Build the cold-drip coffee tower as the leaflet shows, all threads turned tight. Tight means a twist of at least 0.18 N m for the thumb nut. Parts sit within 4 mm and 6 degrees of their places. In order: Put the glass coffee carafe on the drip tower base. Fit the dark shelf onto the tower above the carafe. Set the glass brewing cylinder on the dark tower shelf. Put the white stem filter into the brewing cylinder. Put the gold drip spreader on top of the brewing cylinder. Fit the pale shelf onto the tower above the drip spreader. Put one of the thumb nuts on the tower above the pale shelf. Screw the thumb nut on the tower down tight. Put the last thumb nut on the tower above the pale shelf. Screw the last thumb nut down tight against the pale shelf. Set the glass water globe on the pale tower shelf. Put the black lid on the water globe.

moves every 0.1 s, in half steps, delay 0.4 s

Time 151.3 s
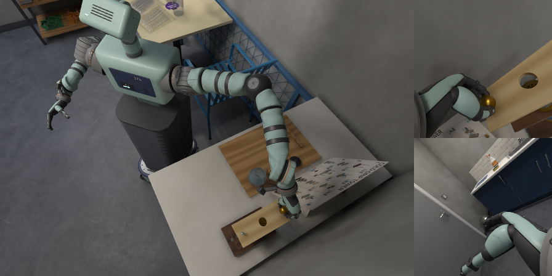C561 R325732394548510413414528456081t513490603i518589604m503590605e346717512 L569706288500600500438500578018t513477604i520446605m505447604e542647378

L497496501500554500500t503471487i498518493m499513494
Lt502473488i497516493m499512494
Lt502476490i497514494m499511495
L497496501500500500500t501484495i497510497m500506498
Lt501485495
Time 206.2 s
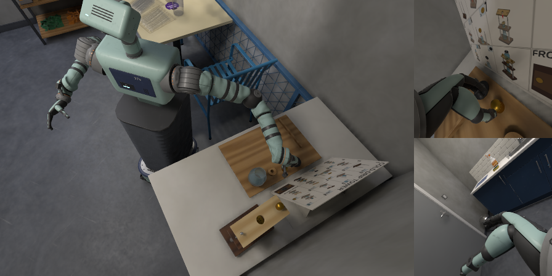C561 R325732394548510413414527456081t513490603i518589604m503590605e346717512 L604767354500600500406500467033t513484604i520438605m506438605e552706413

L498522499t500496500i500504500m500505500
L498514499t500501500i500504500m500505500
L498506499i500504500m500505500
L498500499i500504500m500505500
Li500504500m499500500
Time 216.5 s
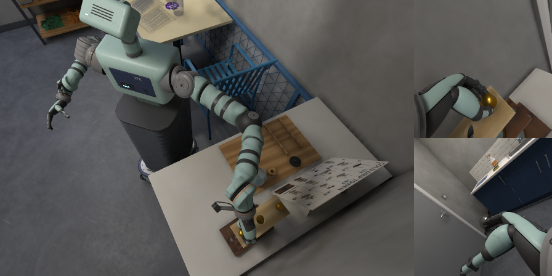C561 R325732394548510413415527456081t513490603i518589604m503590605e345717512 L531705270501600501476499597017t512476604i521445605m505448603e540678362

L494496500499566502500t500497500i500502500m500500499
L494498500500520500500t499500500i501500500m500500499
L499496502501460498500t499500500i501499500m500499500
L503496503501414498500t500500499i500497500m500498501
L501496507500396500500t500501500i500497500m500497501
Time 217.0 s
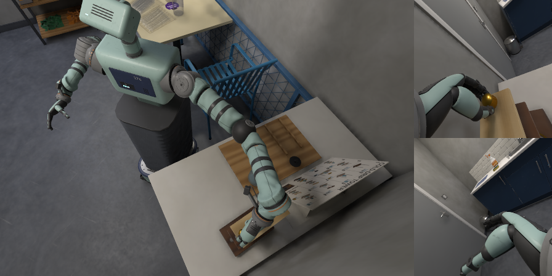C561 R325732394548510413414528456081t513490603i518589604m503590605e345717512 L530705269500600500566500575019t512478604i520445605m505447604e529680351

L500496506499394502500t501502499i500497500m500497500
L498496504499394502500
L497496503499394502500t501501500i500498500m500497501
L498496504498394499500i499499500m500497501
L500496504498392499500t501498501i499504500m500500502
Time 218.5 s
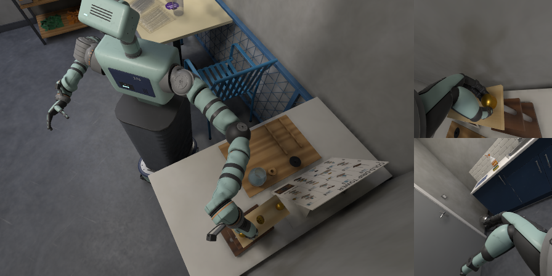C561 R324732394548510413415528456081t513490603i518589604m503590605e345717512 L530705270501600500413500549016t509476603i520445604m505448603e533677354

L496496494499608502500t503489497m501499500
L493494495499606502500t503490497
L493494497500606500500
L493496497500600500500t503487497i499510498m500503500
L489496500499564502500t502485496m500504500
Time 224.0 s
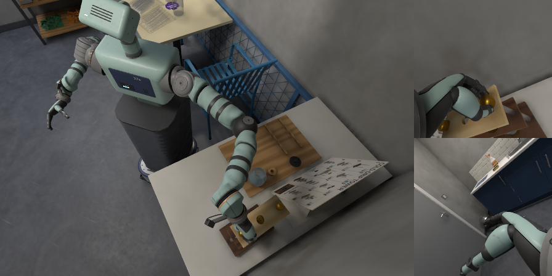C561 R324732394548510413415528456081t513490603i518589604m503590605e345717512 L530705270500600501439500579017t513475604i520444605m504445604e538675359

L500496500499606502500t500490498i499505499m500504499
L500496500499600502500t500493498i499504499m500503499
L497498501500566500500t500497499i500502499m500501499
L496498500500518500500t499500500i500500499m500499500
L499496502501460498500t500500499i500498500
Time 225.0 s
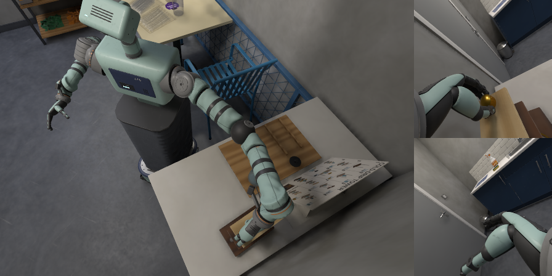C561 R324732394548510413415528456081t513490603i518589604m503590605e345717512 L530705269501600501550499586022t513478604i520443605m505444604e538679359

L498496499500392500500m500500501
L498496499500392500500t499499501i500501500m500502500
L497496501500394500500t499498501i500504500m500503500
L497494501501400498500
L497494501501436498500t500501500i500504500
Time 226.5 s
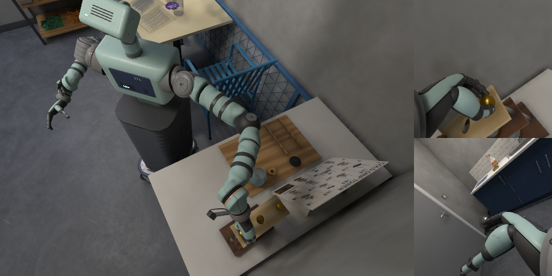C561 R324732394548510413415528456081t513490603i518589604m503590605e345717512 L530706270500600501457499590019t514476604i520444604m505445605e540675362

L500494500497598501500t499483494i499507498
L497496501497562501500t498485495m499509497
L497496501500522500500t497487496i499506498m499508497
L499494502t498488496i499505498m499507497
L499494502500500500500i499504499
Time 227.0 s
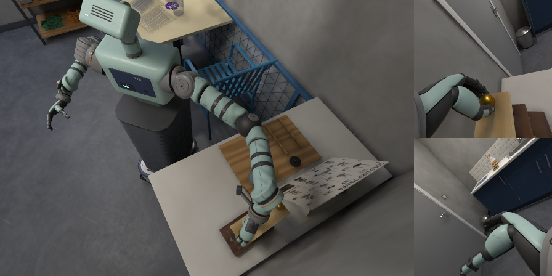C561 R324732394548510413414528456081t513490603i518589604m503590605e345717512 L530705269501600501554499584018t514475604i520444605m506445605e534680355

Lt498491497i499503499m500505498
L499496502500502500500t499497500i500501500m500502500
L499496502500496500500t500501500i500499500m500499500
L502494501502458501500t500501500m500499500
L502496501502416501500t500501500i500498500m500498500
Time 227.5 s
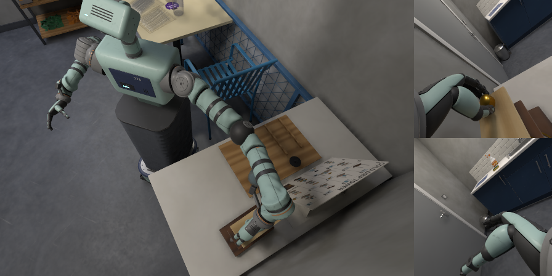C561 R324732394548510413414528456081t513490603i518589604m503590605e345717512 L530705269500600500569500573019t514476604i520444605m505445605e531680352

L498496504500398500500t500501500i500498500m500497500
L496496505498394499500m500498500
L495496502498394499500
L496496500497394501500
L498496499499394502500t500501500m500499500
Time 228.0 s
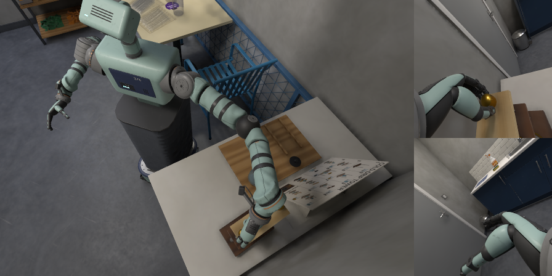C561 R325732394548510413414528456081t513490603i518589604m503590605e345717512 L530705269501600501523499597024t513479604i520442605m505443605e540678362

L500498500500392500500t499498500i500501500m501502500
L500496500500392500500t499497500i500503500m501504500
L497494501501400498500t499500500
L497494501501436498500t500499500i500501501m500500501
L497496501501482498500t501492498i499501500m500502499
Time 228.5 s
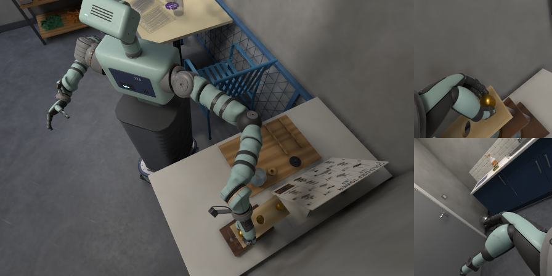C561 R324732394548510413414528456081t513490603i518589604m503590605e345717512 L530706270500600501429499570025t513479604i520441605m505442605e535675356

L500498504500538500500t502483495i499505498m499506497
L500498504499584502500t503478493i498508497m499509496
L502498505500602500500m499509496
L503496503500608500500t501477492i499509498m500511496
L502496501502608501500i499510497
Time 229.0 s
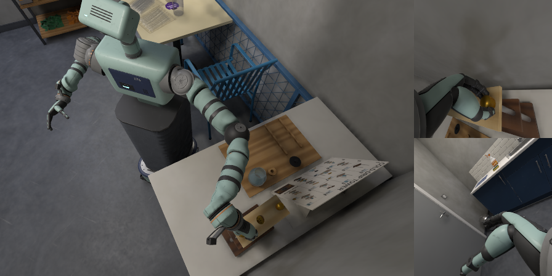C561 R324732394548510413415528456081t513490603i518589604m503590605e345717512 L530705269500600500409500541020t513477604i520444605m505444605e529675350

L500496500499608502500i499512497m500512496
L500496500499608502500t498480493i499511497m500511496
L500496500499608502500t498482494i499509498m500510496
L503496499499608502500t498485495i499507498m500508497
L500496500499600502500t498489497i499504499m500505498
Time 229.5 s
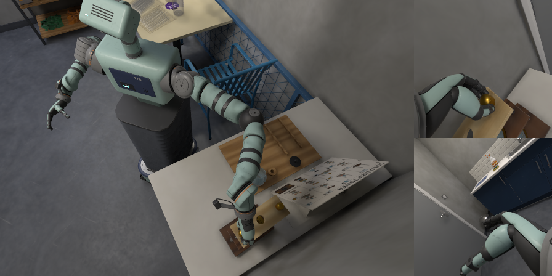C561 R324732394548510413415528456081t513490603i518589604m503590605e345717512 L530705270501600501486499599018t514475604i520444605m505445605e541674363

L497496501500564500500t499496499i499502499m500502499
L497496501500518500500t500501500i500500499m500499500
L499496502500462500500i500499500
L501496503500414500500t500501499i500498500m500498500
L500496504500396500500t500501499i500497500m500497500
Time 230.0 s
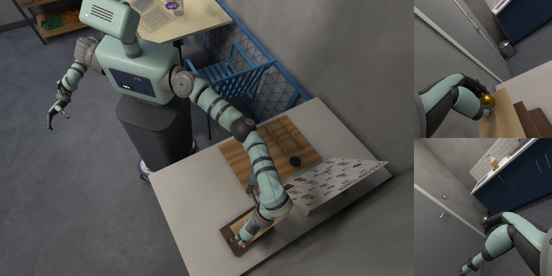C561 R324732394548510413415528456081t513490603i518589604m503590605e345717512 L530705270500600500568500574019t514476604i520444605m505445605e532679353

L497496503500396500500
L496496500500394500500t500501500i500498500
L496496500497394501500t500502500i500499500
L498496499497392501500t500502501i500501501m500499500
L500496500500392500500t499499501m501502500
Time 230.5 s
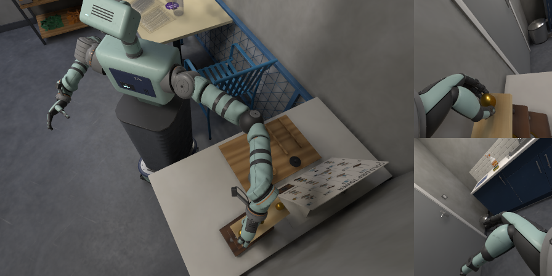C561 R325732394548510413414527456081t513490603i518589604m503590605e346717512 L530706270501600501503499600024t514479604i521441605m505442605e541675363

L500496500500392500500t499497500i499503500m501504500
L497496501501400498500t499500500i499501500m501500500
L497494503501436498500t501490498i499505499m500503499
L497494501501482498500t502478493i499510497m499508496
L501498503500538500500t504468487i498516495m499515494
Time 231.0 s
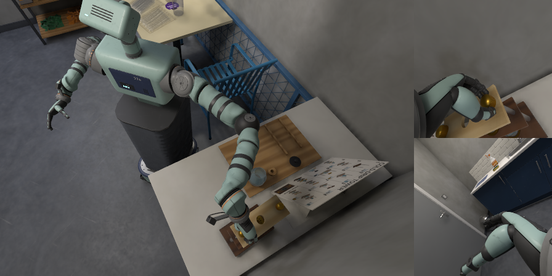C561 R324732394548510413414528456081t513490603i518589604m503590605e346717512 L530706269499600500416499554025t513480605i520441605m505443605e532675353

L502498505500584500500t504469486
L503496503502604501500t504471488
L504496502502608501500t502474489
L502498501499608502500t501477491i499512497m500511496
L502496501499608502500t500480493i499509498m500509497
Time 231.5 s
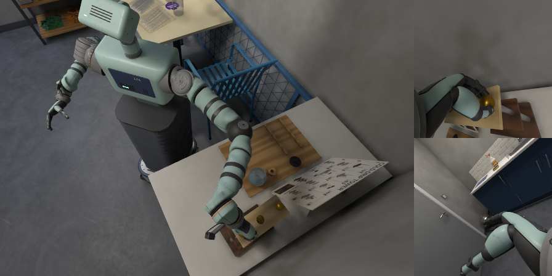C561 R324732394548510413415528456081t513490603i518589604m503590605e345717512 L529705269501600500418501557017t513475604i520445604m505445604e533675354

L502496501499608502500t500484495i499507498m500507498
L502496501499608502500t499488496i499506498m500506498
L502496501499608502500t499491498i499504499m500504499
L500496500499602502500t499494498i499503499m500503499
L498498499497568501500t500498500i500501500m500501500
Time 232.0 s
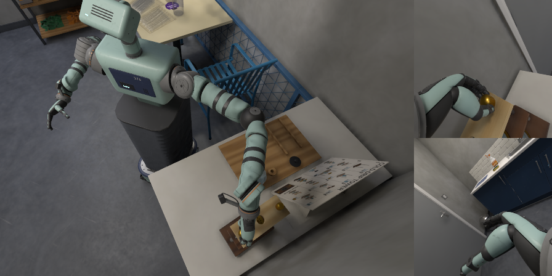C561 R324732394548510413415528456081t513490603i518589604m503590605e345717512 L530705270501600501506499600018t514475604i520445605m505444605e541675363

L497498501498520499500t499500500i500501500m500499500
L501496503501462498500t499500500i500499500
L501496503500416500500t499501500i500498500m500498500
L498496504497398501500t500502500i500497500m500497500
L497498503497394501500m500497500
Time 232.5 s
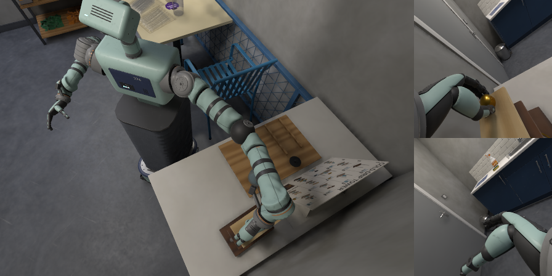C561 R324732394548510413415528456081t513490603i518589604m503590605e345717512 L530705269501600500568500574021t514478604i520444605m505444605e532679353

L497498501499394502500i500498500m500498500
L496496498499394502500t500501500m500500499
L498494499500392500500t499502500i499500500m500501500
L500496500500392500500t499497500i500503500m500502500
L500496500498392499500i500505500m500504501
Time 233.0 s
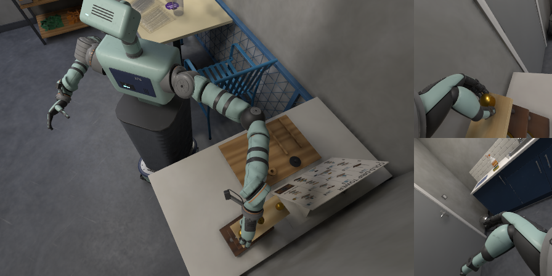C561 R325732394548510413414527456081t513490603i518589604m503590605e346717512 L530706270500600501483499598026t514479604i520441605m505440605e541673363

L497494501499400497500t500499500i500501500m500499500
L497494503501436498500t501491498i499503499m500503499
L497496501503482499500t502480494i499507498m500507497
L501498503502538501500t503473489i499511496m500511495
L503498503499584502500t503476491i499510497
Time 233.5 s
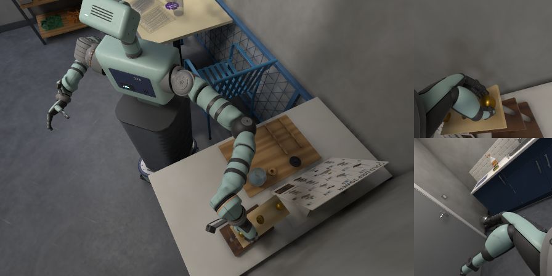C561 R324732394548510413414528456081t513490603i518589604m503590605e346717512 L530706269500600499408500538023t512479605i520444605m505443605e529675350

L505498504499604502500t503476491i499510497m499511496
L503496503500608500500t502477491m499510496
L502496501500608500500t501479492i498509497m499509497
L502496501499608502500t499481492i498508497m500508497
L502496501499610502500t498483494i499507498m500507498
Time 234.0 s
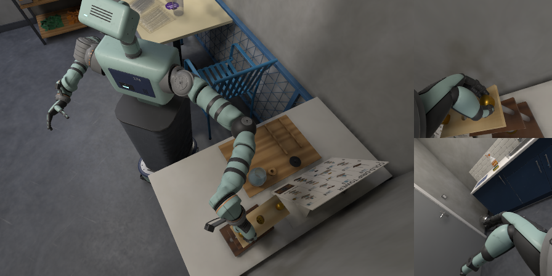C561 R324732394548510413415528456081t513490603i518589604m503590605e345717512 L529706269500600500431500572018t514475604i520445605m505444604e536674357

L503496499499608502500t498485495i499507498m501506498
L503494499499606502500
L501496498497600501500
L498496499497564501500t497485495
L497496501499524502500
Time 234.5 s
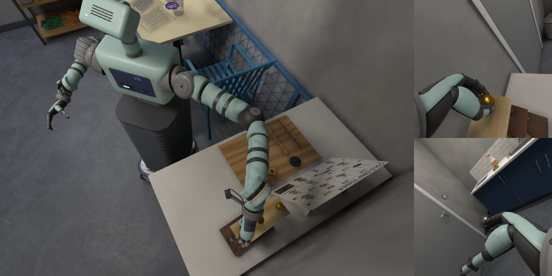C561 R324732394548510413415528456081t513490603i518589604m503590605e345717512 L530706270501600501526499597018t515475604i520444605m505444604e540676362

L500496500500506500500
hold
Lt498483494
Lt498487496i499506499m500505498
L500496500499502502500t499496499i500502500m500502500
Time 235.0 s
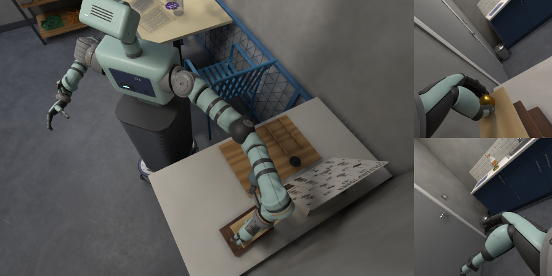C561 R324732394548510413415528456081t513490603i518589604m503590605e345717512 L530706270500600500568499573019t514476604i520444605m505444604e532679353

L500496500499498502500t500501500i500499500m500499500
L500496500500458500500t500501500i500499500m500499500
L502496501500416500500t500502500i500498500m500498500
L498496504498398499500
L496496505497394501500m500499500
L495496502499394502500
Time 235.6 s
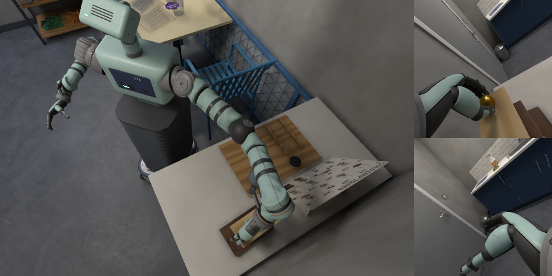C561 R324732394548510413415528456081t513490603i518589604m503590605e345717512 L530706269501600501558499582022t514478604i520443605m506443605e535679356

L496496500499394502500
L498496499498394499500
L500496500500392500500t499498500i500502500m500502500
L500496500500392500500t499497500i500501500m500501500
L497494501501400498500t500485496i499506498m500506498
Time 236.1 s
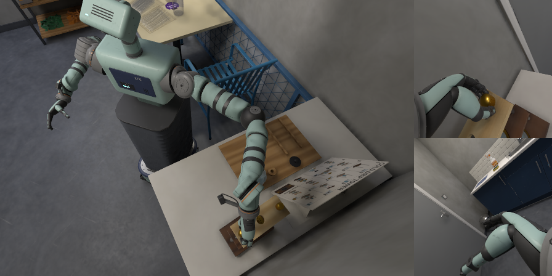C561 R324732394548510413414528456081t513490603i518589604m503590605e346717512 L530706270500600501463499593024t514479604i520441605m506442605e540672362

L497494501501436498500t503472490i498512497m499511496
L497496501501482498500t505466484i498515495m499514494
L501496503500538500500t505473488i498512496m499510496
L504496502501584503500t506474489i498513496m500512496
L504496502502604501500t505476491i498512496m500511496
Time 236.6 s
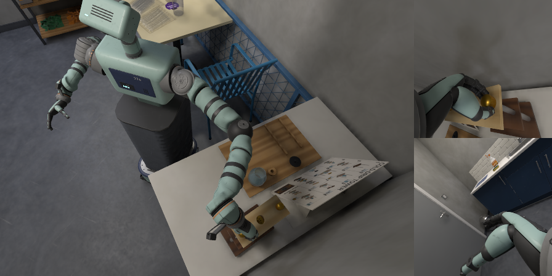C561 R324732394548510413415528456081t513490603i518589604m503590605e346717512 L530706270500600500405500530019t511476604i520444604m505445604e527674348

L502498501500608500500t504478492i499511497m500509497
L500498500501608503500t502481494i499509498m500507498
L500496500501608503500t501485495i499507498m500505498
L500496500499608502500t500488496i499506498m500504498
L500496500499608502500t500490497i499506499m500503499
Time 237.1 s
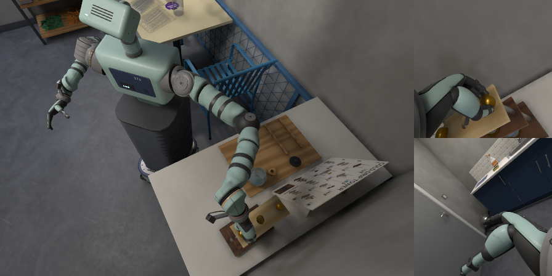C561 R325732394548510413415527456081t513490603i518589604m503590605e345717512 L530706270501600500448500585018t513475604i520444605m505446604e538673360

L500496500499606502500t500491498
L498496499498600499500t500492498i499506499
L496496500498566499500t500497499i500502499m500501499
L497498503500520500500t500500499i500499500m500499500
L499496502501460498500t500500499i500498500m500498500
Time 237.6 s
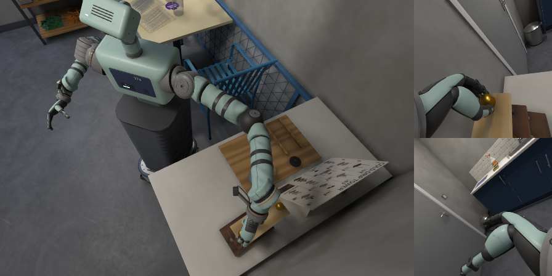C561 R325732394548510413414527456081t513490603i518589604m503590605e345717512 L530706270500600501545499589019t513475604i520443605m505445604e538678359

L500496504501414498500t500501500i500497500m500497500
L498496506500398500500
L497496503500394500500i500498500m500499500
L496496500500394500500t500501500
L496496500498394499500t500502500m500500501
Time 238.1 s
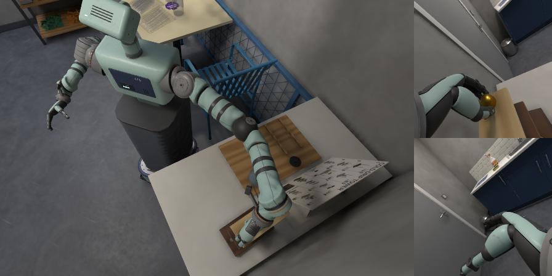C561 R325732394548510413415528456081t513490603i518589604m503590605e345717512 L530706269501600501542499591023t513478604i520442605m505443604e538678360

L498496499498392499500i500501500m500499501
L500496500500392500500t500498500i500502500m501501501
L500496500500392500500t500497500i500504500m501503500
L499496502498400499500i500504500
L497494501499436497500i500501500m500501500
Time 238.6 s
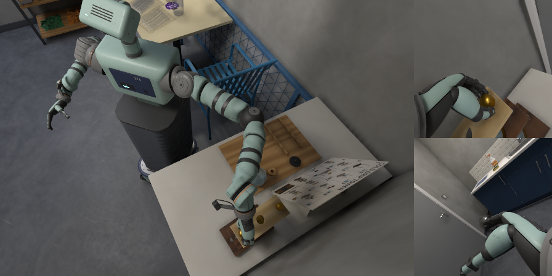C561 R324732394548510413414528456081t513490603i518589604m503590605e345717512 L530706270500600501445500583026t513479604i520440605m505442605e538672360

L497496501501482498500t502486497i499504499m500505498
L501498503502538501500t503477492i499509497m499509496
L502498505502584501500t502483495i499507498m499508497
L502496505500604500500t502482494i499507498m500509496
L503496503499608502500t501481493i499508497m500510496
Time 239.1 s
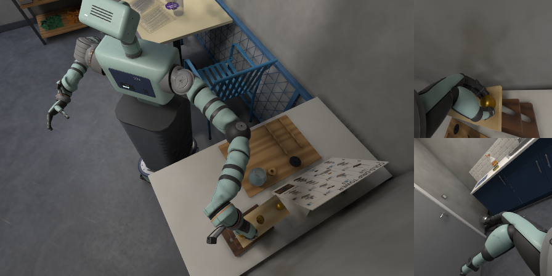C561 R324732394548510413415528456081t513490603i518589604m503590605e345717512 L530706269500600500405501530021t512478604i520444605m505444605e527674348

L502496501501608503500t500480493i499509497
L500496500500608500500i499510497m500511496
L500496500497608501500
L502494501499608502500
L502494501499608502500t500482494i499508498m499510497
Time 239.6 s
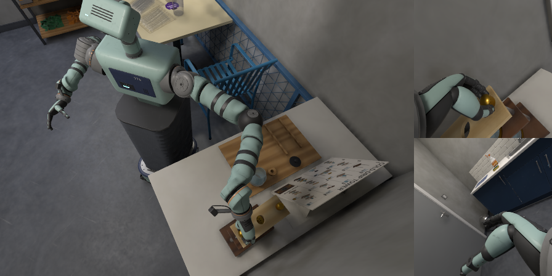C561 R324732394548510413415528456081t513490603i518589604m503590605e345717512 L530706270500600501466499594018t514475604i520445604m505445604e540673362

L500496500499600502500t500487496i499506499m499508498
L497496501499566502500t500495499i499502499m500503499
L497496501500520500500t499500500i499500500m501499500
L501496503501462498500t500501500i500499500m501498500
L501496503501416498500t500501500i500498500m500497500
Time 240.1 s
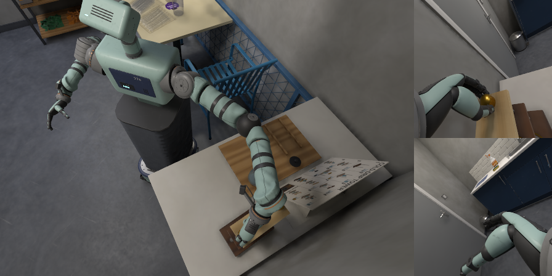C561 R324732394548510413414528456081t513490603i518589604m503590605e345717512 L530706269500600500561499580018t513476604i521444605m505445605e534679355

L498496504498396499500t500501500i500498500
L497496503497394501500
L497496503499394502500
L497496501499394502500
L498496499498394499500
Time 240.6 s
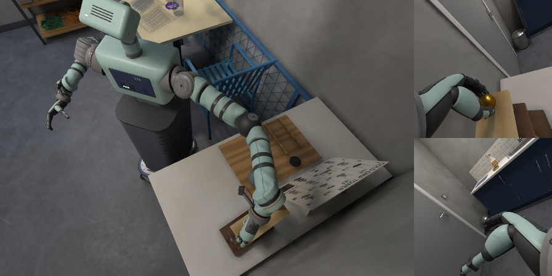C561 R325732394548510413414527456081t513490603i518589604m503590605e345717512 L530706269501600501522499597023t513478604i520442605m505442605e540675362

L498496499498392499500t500498500i500502500m500502500
L498496499500392500500i500504500m500504500
L497496501501400498500t500499500i500502500m500501500
L497496501501436498500t501491498i499502500m500502499
L497496501501482498500t502482494i499505498m500505497
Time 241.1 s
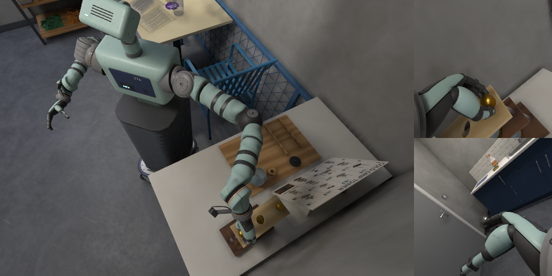C561 R324732394548510413414528456081t513490603i518589604m503590605e346717512 L530706270500600500429500570025t513479604i520442605m505442605e536673357

L500498504500538500500t502479493i499507498m500508497
L503498503499584502500t502480493i499508497
L505496504502604501500t502477491i499510497m499511496
L503496503502608501500
L502496501500608500500t501478492
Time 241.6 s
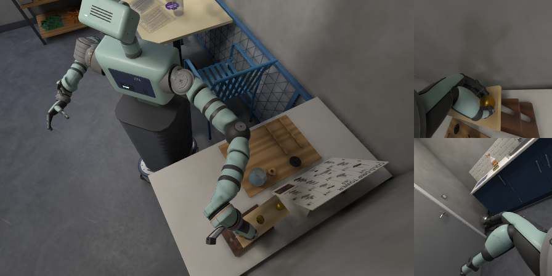C561 R324732394548510413415528456081t513490603i518589604m503590605e345717512 L529706269500600500409500541019t513476604i520444605m505444604e529674351

L502496501499608502500t500479492i498509497m500510496
L502496501499608502500t500480493i498508498m500509497
L502496501499608502500t499482494m501508497
L503494499499608502500t499483494i499507498
L503496499499600502500t498484495
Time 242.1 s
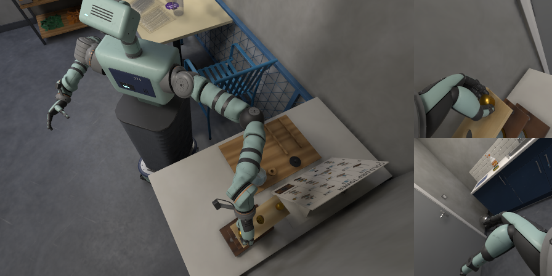C561 R324732394548510413415528456081t513490603i518589604m503590605e345717512 L529706270501600501486499599018t514475604i520445604m504444604e541673364

L497496501499564502500t498485495m500507497
hold
Li499507498m500506498
hold
Lt499483494i499508498m500507497
